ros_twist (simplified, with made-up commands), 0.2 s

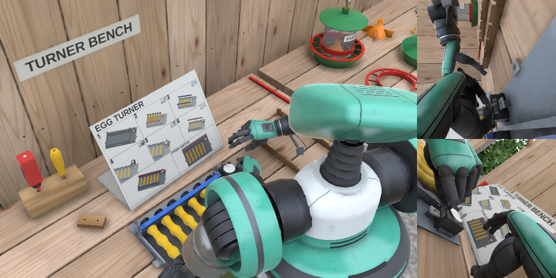R 533 -62 65, 34 58 -74, -3 80 60, 69, tips 15 5 124, 24 89 126, 6 88 125, -10 41 66, -21 39 60. L 435 -6 47, 68 34 -65, -55 82 -15, 0, tips 18 -35 107, 19 -54 108, 7 -43 70, -10 -41 62, -21 -40 56. Base. Camera -401 447 1123, 66 -28 -70, -38 -93 1

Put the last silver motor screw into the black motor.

right_twist: {linear: {x: 0.000, y: 0.000, z: 0.000}, angular: {x: 0.00, y: 0.00, z: 0.00}}
right_gripper: {position: 0.069}
right_thumb: {thumb_x: 0.000, thumb_y: 0.000, thumb_z: 0.000}
right_index: {index_x: 0.000, index_y: 0.000, index_z: 0.000}
right_middle: {middle_x: 0.000, middle_y: 0.000, middle_z: 0.000}
right_ring: {ring_x: 0.000, ring_y: 0.000, ring_z: 0.000}
right_little: {little_x: 0.000, little_y: 0.000, little_z: 0.000}
left_twist: {linear: {x: 0.002, y: 0.002, z: 0.001}, angular: {x: 0.00, y: -0.04, z: 0.02}}
left_gripper: {position: 0.000}
left_thumb: {thumb_x: 0.000, thumb_y: 0.000, thumb_z: 0.000}
left_index: {index_x: 0.000, index_y: 0.000, index_z: 0.000}
left_middle: {middle_x: 0.000, middle_y: 0.000, middle_z: 0.000}
left_ring: {ring_x: 0.000, ring_y: 0.000, ring_z: 0.000}
left_little: {little_x: 0.000, little_y: 0.000, little_z: 0.000}
cmd_vel: {linear: {x: 0.000, y: 0.000}, angular: {z: 0.00}}
